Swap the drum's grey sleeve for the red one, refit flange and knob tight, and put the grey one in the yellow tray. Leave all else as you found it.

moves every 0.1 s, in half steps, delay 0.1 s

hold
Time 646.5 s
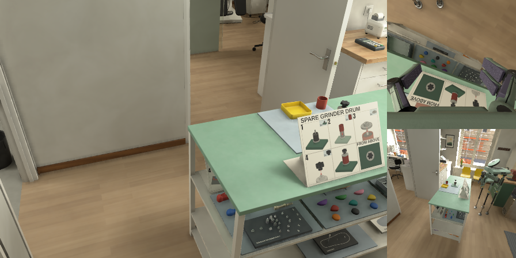C534 R710706503500600500428500431120e764679438

Re493510500
Re486524501
hold
hold
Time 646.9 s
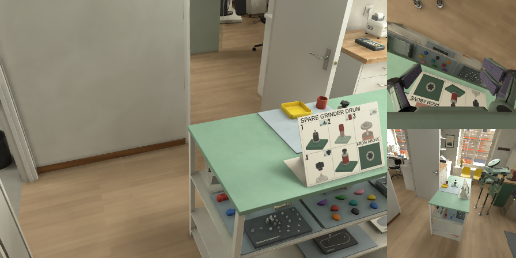C534 R710706503500600500428500431120e762682438

hold
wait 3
B501501500
B502503500
B503506500
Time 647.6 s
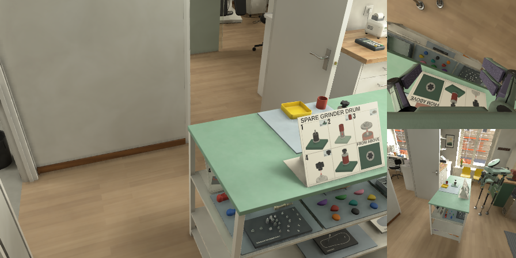C534 R710706503500600500428500431120e762682438

B504508500
B505510500
B505511500
B506513500
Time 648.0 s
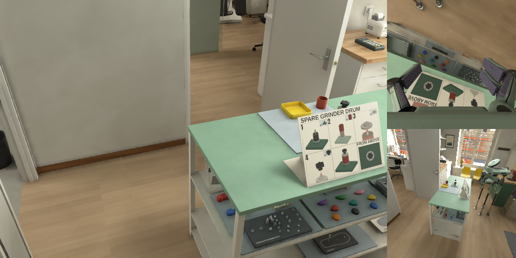C534 R706706501500600500428500431120e758682437

B508515500
B509517500
B510520500
B511521500
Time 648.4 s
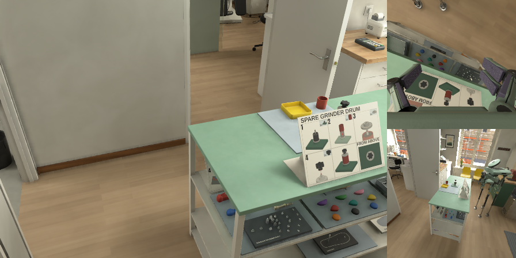C534 R698706499500600500428500431120e750682435

B512523500
B512524500
B513526500
B514527500
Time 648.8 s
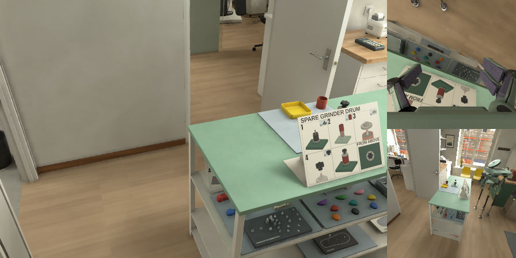C534 R689706496500600500428500431120e740682432

B515530500
B516531500
B517532500
B517534500
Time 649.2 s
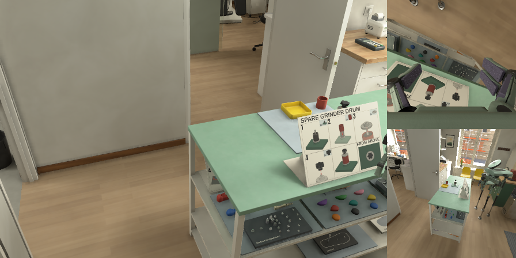C534 R674706492500600500428500431120e726682428

B517535500
B518536500
B519537500
B521539500
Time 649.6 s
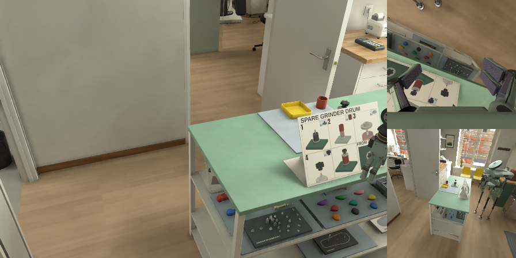C534 R658706487500600500428500431120e710682423

B521540500
B521542500
B521543500
B522544500
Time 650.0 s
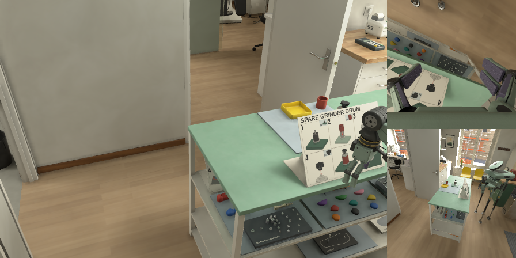C534 R642706482500600500428500431120e691682417

B523544500
B523545500
B524546500
B524547500
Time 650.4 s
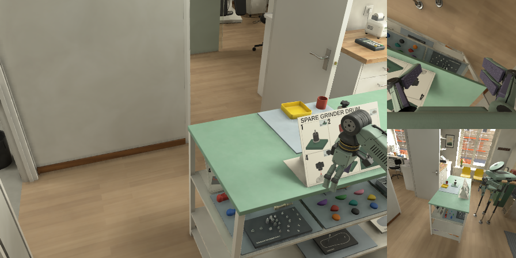C534 R619706475500600500428500431120e671682411

B524547500
B524547500
B525548500
B525549500
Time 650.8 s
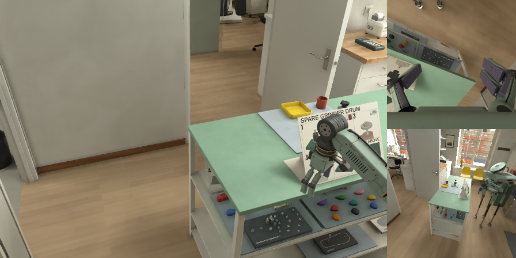C534 R598706469500600500428500431120e650682405

B525548500
B525549500
B525549500
B525551500
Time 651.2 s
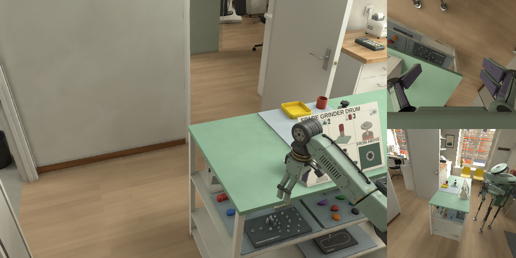C534 R579706464500600500428500431120e628682399

B526550500
B526550500
B526550500
B525549500
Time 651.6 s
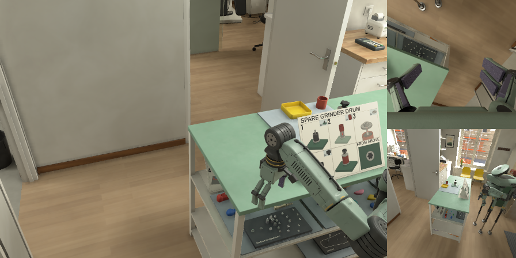C534 R554706456500600500428500431120e606682392

B524548500
B524547500
B524547500
B524546500
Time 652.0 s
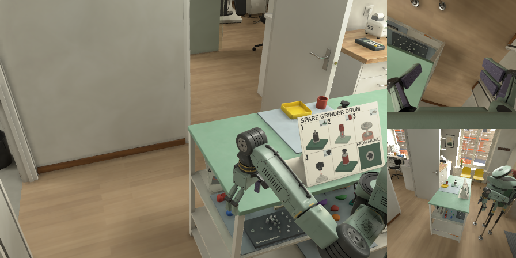C534 R533706450500600500428500431120e585682386

B523546500
B523545500
B523545500
B523544500
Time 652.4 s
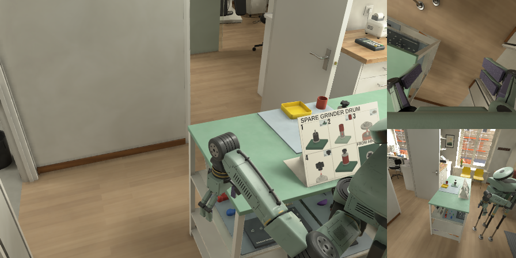C534 R513706444500600500428500431120e564682379

B521542500
B521542500
B521541500
B520539500
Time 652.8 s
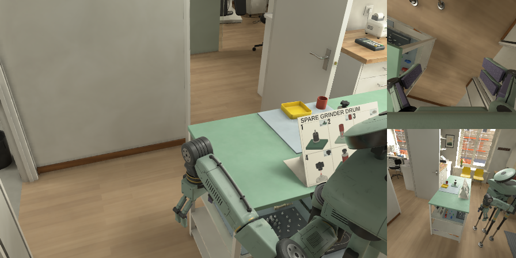C534 R494706438500600500428500431120e546682374

B520538500
B519537500
B518536500
B517534500
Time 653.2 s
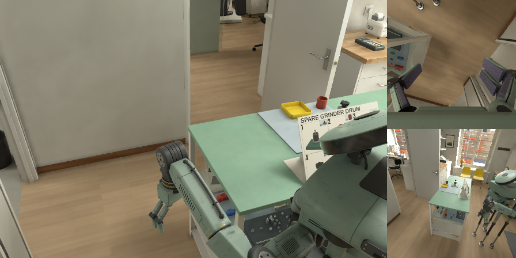C534 R477706433500600500428500431120e529682369

B517532500
B516531500
B515530500
B514529500
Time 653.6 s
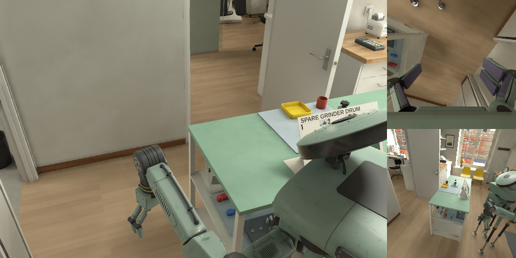C534 R463706429500600500428500431120e515682365

B513526500
B513524500
B512523500
B511522500
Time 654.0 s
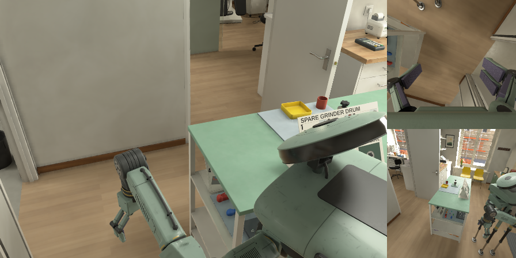C534 R453706426500600500428500431120e504682362

B510520500
B509517500
B508515500
B507514500
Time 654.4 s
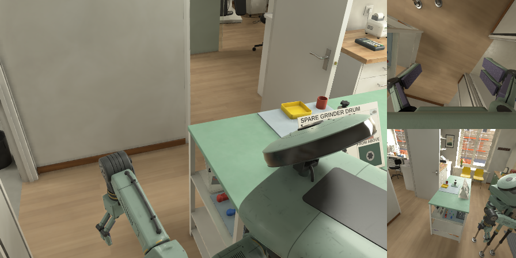C534 R444706423500600500428500431120e496682359

B506512500
B505510500
B504508500
B503506500
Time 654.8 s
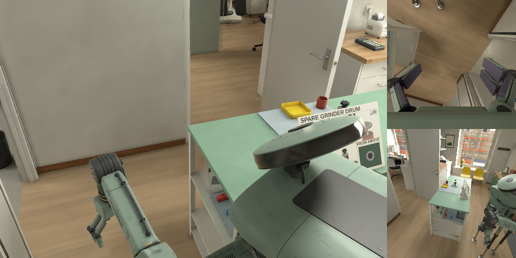C534 R440706422500600500428500431120e491682358

B502504500
hold
B501501498
B502503495
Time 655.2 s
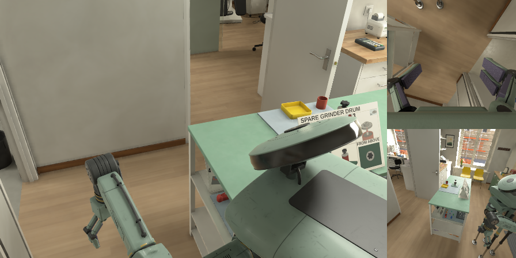C534 R438706422500600500428500431120e490682357

B503506492
B505510488
B506512483
B508515479
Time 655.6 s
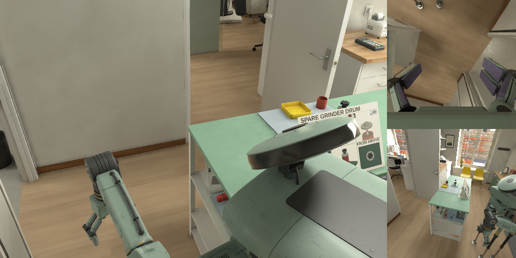C534 R436706425500600500426500433120e486682360

B509518475
B511521471
B512523467
B514526463
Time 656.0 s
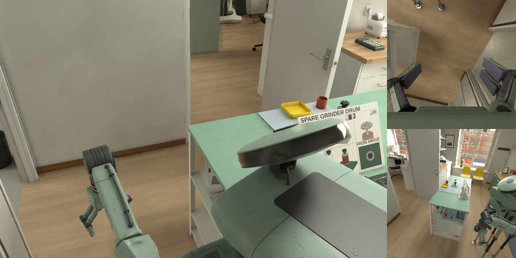C534 R432706433500600500421500439120e475682365

B516528460
B517530458
B518533454
B519535451
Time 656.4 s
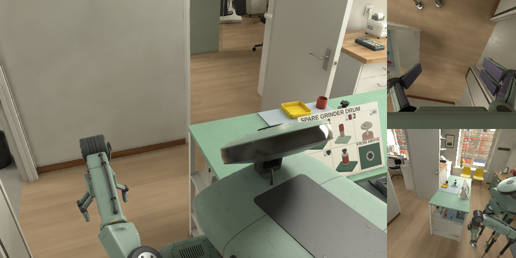C534 R426706448500600500414500449120e461682375

B521536448
B522538445
B523540443
B524542440
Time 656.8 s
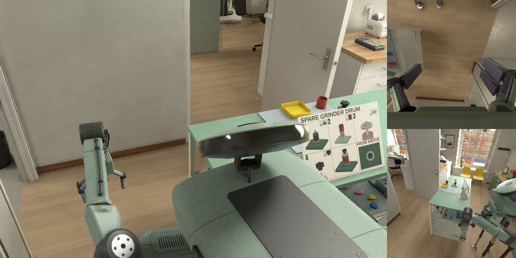C534 R421706468500600500407500462120e444682391

B524542440
B525544437
B526544437
B526546435
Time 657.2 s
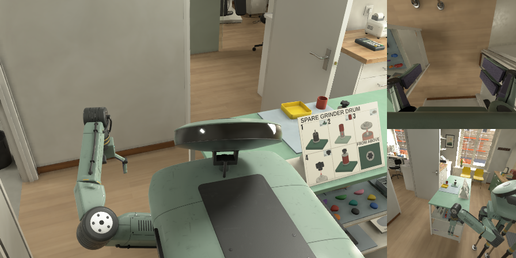C534 R419706494500600500402500481120e428682412

B527546433
B527546434
B527546434
B527547433
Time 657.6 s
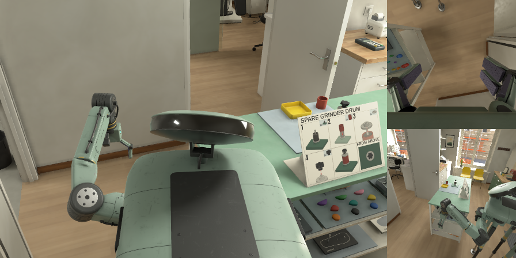C534 R421706516500600500400500498120e415681436

B527547432
B527547433
B527546434
B526545436
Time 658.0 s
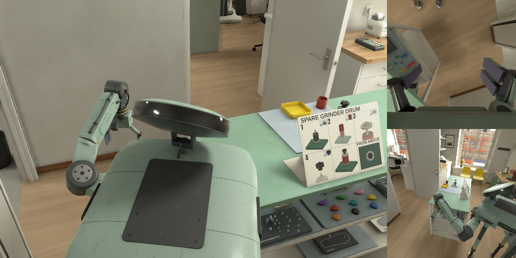C534 R429706540500600500401500517120e407681464

B525544437
B524543439
B524541441
B523540443
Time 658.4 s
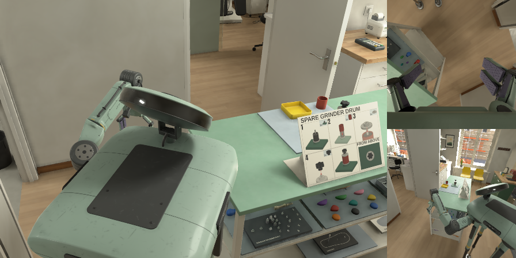C534 R440706561500600500406500535120e405681490

B522539445
B521537447
B520536449
B519533453
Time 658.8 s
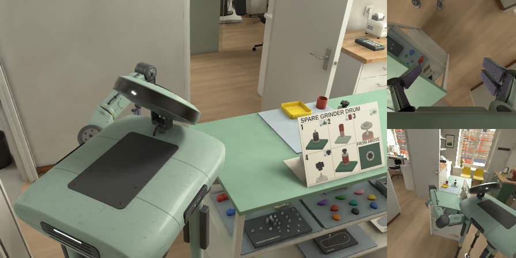C534 R452706578500600500413500549120e406681512

B518532455
B516529459
B515527461
B513524466
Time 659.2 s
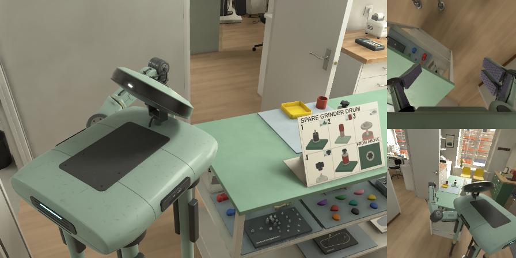C534 R465706591500600500420500561120e410682530

B511521470
B510519474
B509516477
B507514481
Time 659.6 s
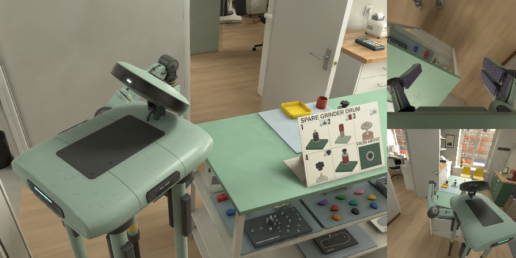C534 R473706597500600500425500566120e414681541

B505511485
B504507490
B502504494
hold
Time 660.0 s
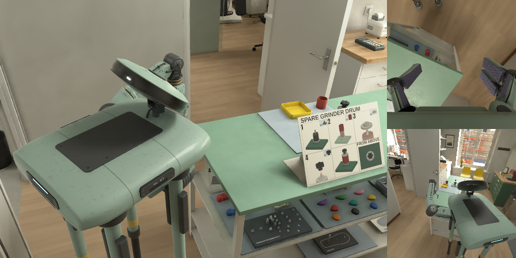C534 R477706600500600500428500569120e416682545

B501503499
B503505500
B505509500
B506512500
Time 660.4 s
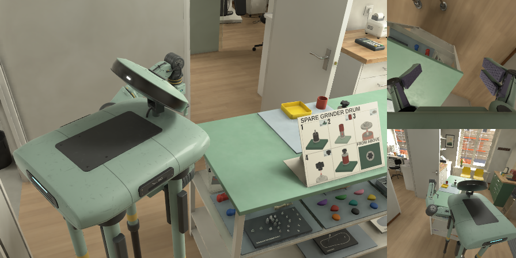C534 R477706601500600500428500569120e415682547

B508516500
B509519500
B511522500
B512525500
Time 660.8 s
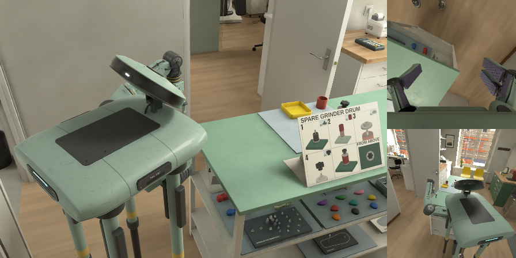C534 R474706609500600500428500569120e412682555

B514528500
B515530500
B517532500
B518535500
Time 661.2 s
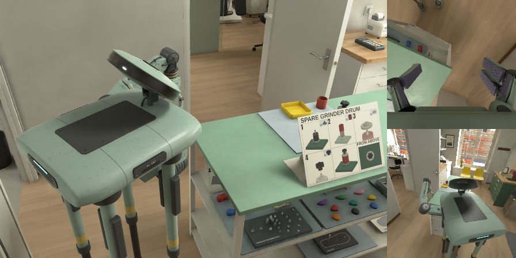C534 R470706621500600500428500569120e407682568

B519537500
B520540500
B521542500
B522544500
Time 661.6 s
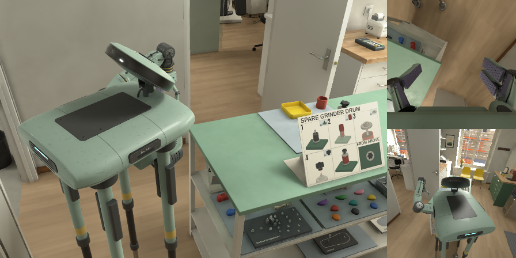C534 R464706637500600500428500569120e401682585

B522545500
B523545500
B523546500
B523546500
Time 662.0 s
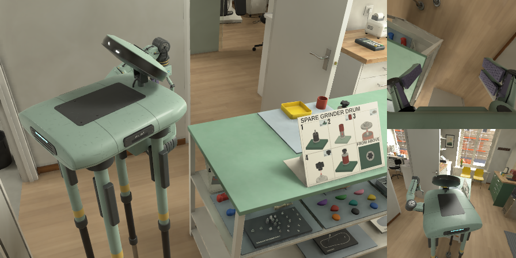C534 R457706657500600500428500569120e394682605

B524548500
B524548500
B524549500
B523547500
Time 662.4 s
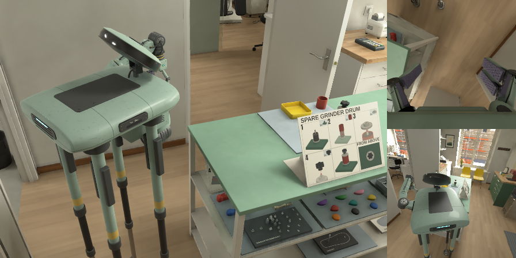C534 R449706681500600500428500569120e387682625

B524547500
B523546500
B523545500
B522544500
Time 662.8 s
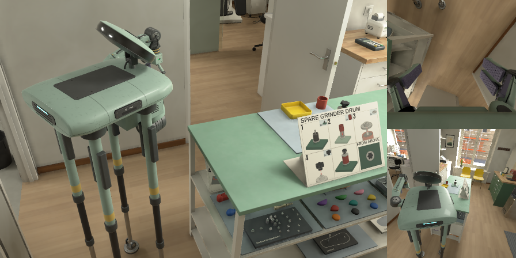C534 R442706701500600500428500569120e380682646

B521541500
B520539500
B519537500
B518536500
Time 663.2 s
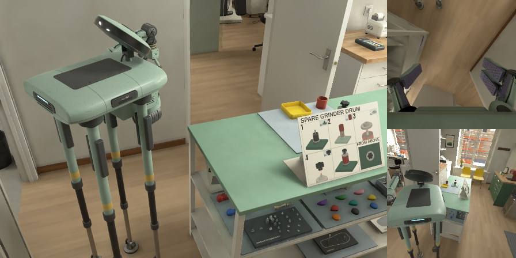C534 R435706718500600500428500569120e374682663

B517534500
B515531500
B514528500
B513525500
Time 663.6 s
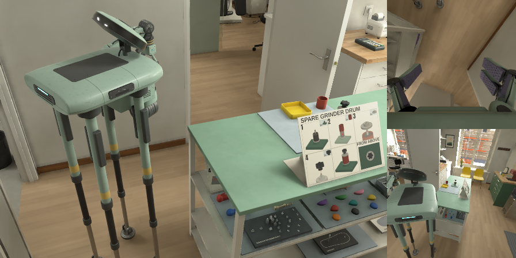C534 R431706731500600500428500569120e369682677

B511522500
B509519500
B508516500
B507513500
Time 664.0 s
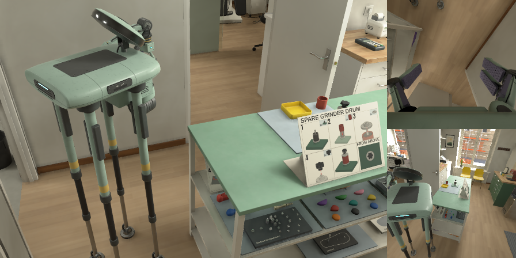C534 R427706741500600500428500569120e365682686

B505510500
B503506500
hold
hold
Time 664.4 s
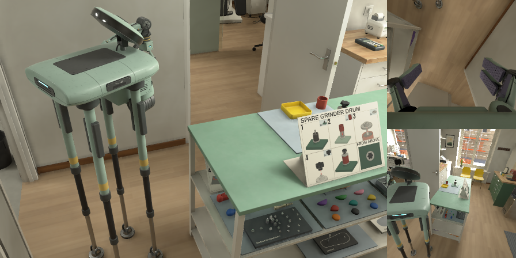C534 R426706744500600500428500569120e364682689

hold
hold
hold
hold
B501502498
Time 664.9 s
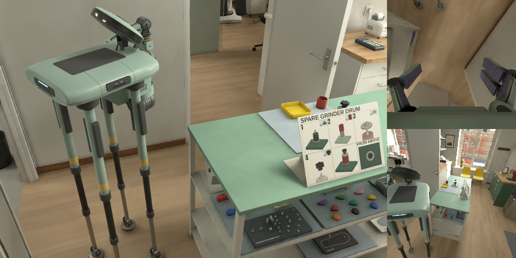C534 R426706744500600500428500569120e364682689

B503504495
B505507492
B507509489
B509511486
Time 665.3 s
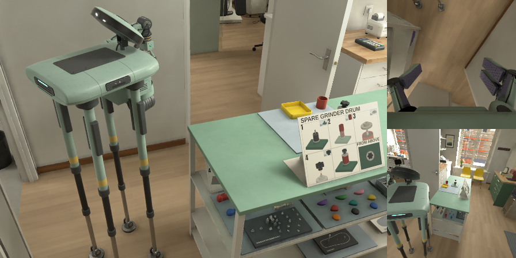C534 R428706745500600500429500570120e366682692

B511513483
B512515481
B514518478
B516520475
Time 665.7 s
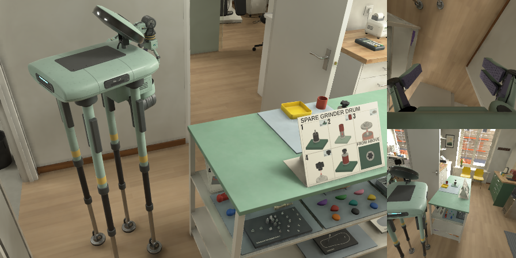C534 R435706750500600500432500574120e370682701

B518522473
B519523471
B520525468
B522527465
